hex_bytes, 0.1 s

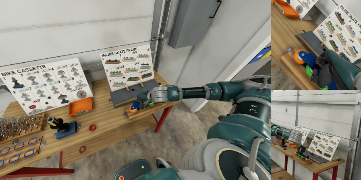R 46 527 343, 0 100 0, -60 0 80, 6, tips 18 32 106, 18 62 108, 6 45 63, -10 43 56, -22 42 51. Base. Head -23 48. Camera 576, 0 74 67, 100 0 0

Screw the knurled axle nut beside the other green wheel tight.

7FE7FB8007FF802A84FFF800800800800800800800800800800800800800800800800800800800800
